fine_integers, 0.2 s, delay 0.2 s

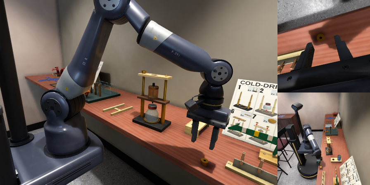R 313 -410 88, 0 1 -100, -1 100 1, 46. Base. Camera -145 -534 360, 72 64 -27, 67 -74 4
31344,-41007,8765,-225,31387,107,4567,0,0,0

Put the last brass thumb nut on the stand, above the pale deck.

31162,-41731,6146,-543,31399,105,4567,2,-5,1
